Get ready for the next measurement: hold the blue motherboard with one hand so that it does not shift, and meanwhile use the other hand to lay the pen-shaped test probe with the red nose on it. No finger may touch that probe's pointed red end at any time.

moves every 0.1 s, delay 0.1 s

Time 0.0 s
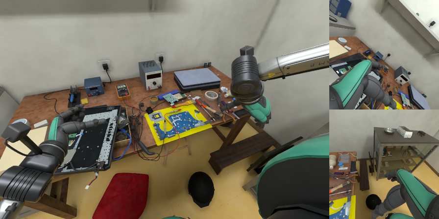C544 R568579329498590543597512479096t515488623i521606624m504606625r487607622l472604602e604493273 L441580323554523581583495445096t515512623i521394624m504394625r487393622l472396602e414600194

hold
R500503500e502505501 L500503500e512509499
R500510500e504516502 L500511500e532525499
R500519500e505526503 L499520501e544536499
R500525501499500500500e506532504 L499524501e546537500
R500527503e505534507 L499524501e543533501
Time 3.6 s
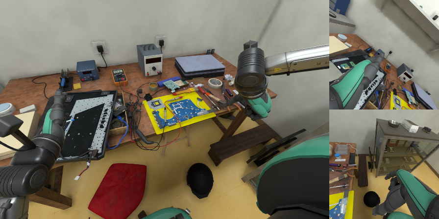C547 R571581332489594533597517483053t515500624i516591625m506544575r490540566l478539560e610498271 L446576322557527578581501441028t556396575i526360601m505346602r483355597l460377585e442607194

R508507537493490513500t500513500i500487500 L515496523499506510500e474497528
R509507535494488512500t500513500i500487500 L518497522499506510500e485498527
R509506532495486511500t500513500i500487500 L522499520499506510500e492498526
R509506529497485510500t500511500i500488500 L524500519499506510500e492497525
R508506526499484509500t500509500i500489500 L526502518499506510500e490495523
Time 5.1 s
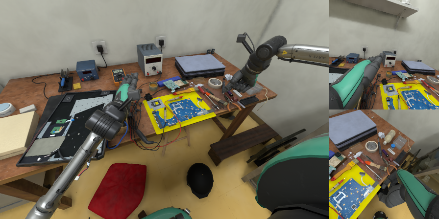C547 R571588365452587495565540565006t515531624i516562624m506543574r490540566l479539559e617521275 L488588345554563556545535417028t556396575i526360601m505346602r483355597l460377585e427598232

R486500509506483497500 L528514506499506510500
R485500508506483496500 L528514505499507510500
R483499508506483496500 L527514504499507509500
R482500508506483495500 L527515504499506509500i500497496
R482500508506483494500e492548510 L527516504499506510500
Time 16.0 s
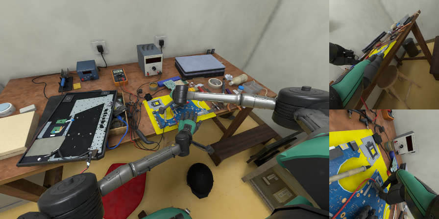C547 R527624377547585524455500589000t515536625i516559626m506544568r490541560l479540554e588557304 L537645344512593534470536412030t556396575i527356597m504347602r482355597l460377585e460583257

R500505500
R500505500 Lm499505505
R500506500500499500500
R500500500500500500500
hold
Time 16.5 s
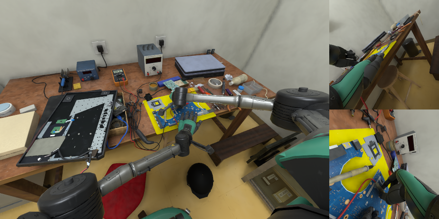C547 R526626377547585524454500589000t515536625i516558626m506544568r490541560l479540554e587557305 L537645344512593534470536412030t556396575i527356597m504347602r482355598l460377585e460583257

Lm500505506
hold
hold
hold
R501499501t501504499
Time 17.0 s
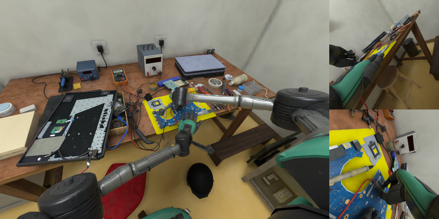C547 R527626377547585524455500589000t515536625i516559626m506544568r490541560l479540554e587557304 L537645344512593534470536412030t556396575i527356597m504346602r482355598l460377585e460583257

Rt500502500i500498500
R500499500500499500500t500499500i500501500
R500498500 Lr501501501
R500490500t500499500
R501480501t500501500
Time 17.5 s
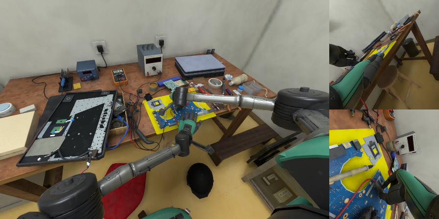C547 R527625377547585524454500589002t515535625i516560626m506544568r490541560l479540554e588556304 L537645344512593534470536412030t556396575i527356597m504347602r482355598l460377585e460583257

R504471501t500498500i500502500r500500501l500500501
R507466500t500493500i499507500m500500502r500500502l500500502
R512464501t500487500i499512500r500500503
R515466501t500486500i499514500m500500502r500500503l500500502
R519468501m500500502 Lm500506505
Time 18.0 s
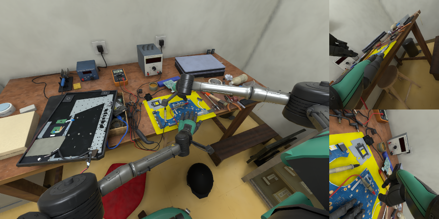C547 R532606377547585524454500589019t515524625i515570626m506544570r490541563l478540557e595549302 L537645344512593534471536412030t556396575i527356597m504346602r483355597l460377585e460583257

R521470502500501500500m500500502r500500502l500500502 Lr500500501
R518477501m500500502r500500502
R513485501m500500502 Lm500507507
R508493501l500499501 Lr500503503
Lr500504504
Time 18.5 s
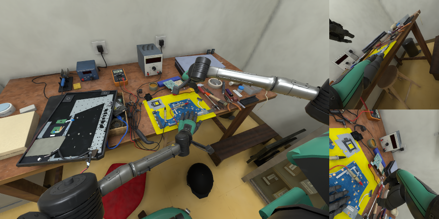C547 R540595378547585524454500589026t515519625i515576626m506544573r490541566l478540559e601544298 L537645344512593534471536412030t556396575i527356597m504347601r483355597l460377585e460583257

Rm500500501 Lr500503503
Rl501500500 Lr499500499
Lr499500500
L499501499m500507507
L499497499
L498489498
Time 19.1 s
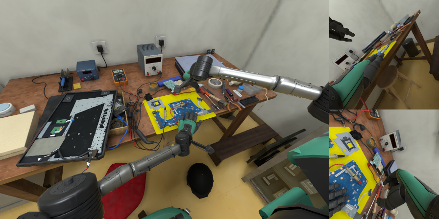C547 R540595377547585524454500589026t515519625i515576626m506544574r490541566l479540559e601544298 L537644344512593534470536412029t556396575i527357597m505349603r482355598l460377585e459583257

L496480496m500506507r501500500
L492473490m500500501
L487469484m500495496
L483471478m500493493r500500499e464500500
L481477474e465500497
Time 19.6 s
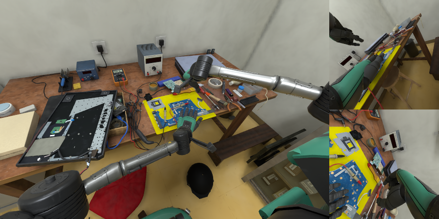C547 R540595377547585524454500589026t515519625i515576626m506544574r490541566l479540559e601544298 L532630337512593534471536411028t556396575i527357597m505349605r483356598l460377585e445583258

L484485478e473501495
L488491485e482501495
L494496492e491500498
hold
hold
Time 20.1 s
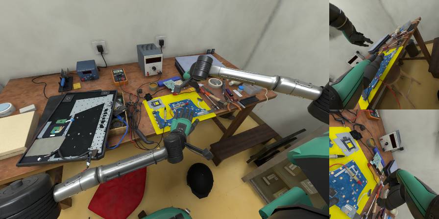C547 R540595377547585524454500589026t515519625i515576626m506544574r490541566l479540559e601544298 L526626330512594533471535411030t556396575i527357597m505347602r483356597l460377585e436583256

L500500500
hold
hold
hold
hold
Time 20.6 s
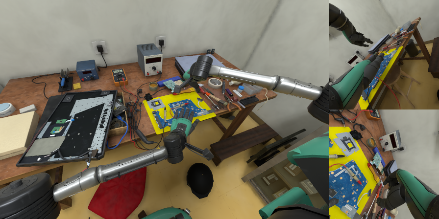C547 R540595377547585524454500589026t515519625i515576626m506544574r490541566l479540559e601544298 L526626330512594533471535411030t556396575i527357597m505347602r483356597l460377585e436583256

hold
hold
hold
hold
hold
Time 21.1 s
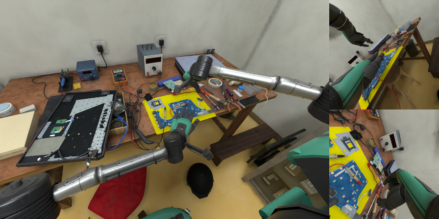C547 R540595377547585524454500589026t515519625i515576626m506544574r490541566l479540559e601544298 L526626330511594533471535411030t556396575i527357597m505347602r483356597l460377585e436583256

done
